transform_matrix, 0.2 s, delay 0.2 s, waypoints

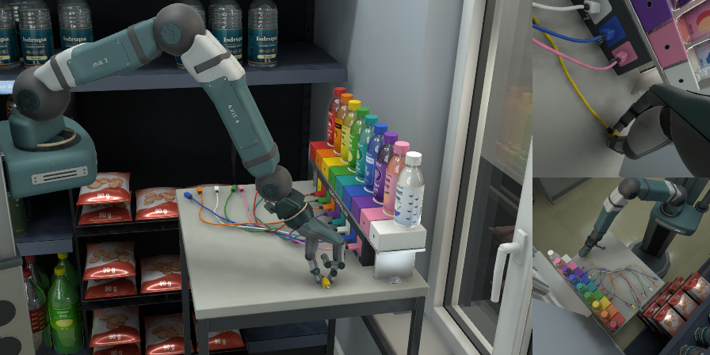R 523 -405 16, -13 -27 -95, 95 -32 -4, 1, tips 15 35 124, 16 58 125, 6 44 72. Base. Camera -174 -1384 752, 45 80 -39, 87 -48 1
matrix: 0.294 0.947 -0.127 0.523 0.909 -0.318 -0.269 -0.405 -0.295 -0.036 -0.955 0.016; gripper: 0.001; thumb: 0.015 0.035 0.124; index: 0.016 0.058 0.125; middle: 0.006 0.044 0.072
base: 0.000 0.000 0.000

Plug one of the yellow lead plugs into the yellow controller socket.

matrix: 0.284 0.950 -0.128 0.523 0.909 -0.309 -0.280 -0.403 -0.306 -0.036 -0.951 0.021; gripper: 0.000; thumb: 0.017 0.053 0.117; index: 0.019 0.040 0.118; middle: 0.006 0.044 0.069
